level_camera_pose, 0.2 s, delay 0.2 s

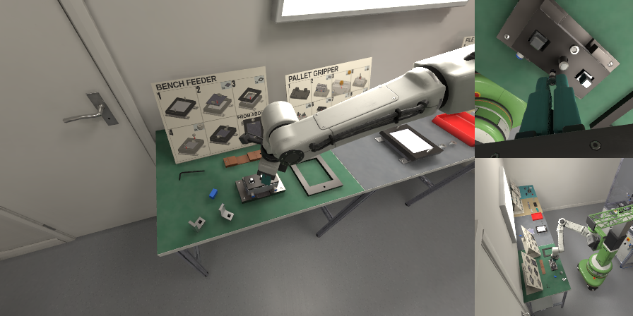R 94 477 307, 0 100 0, 39 0 92, 8. Base. Head -22 50. Camera 568, 0 77 64, 100 0 0
R523619327500600500539500592008 B500500500 E500500

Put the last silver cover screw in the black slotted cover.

R523622327500600500539500592000 E499499
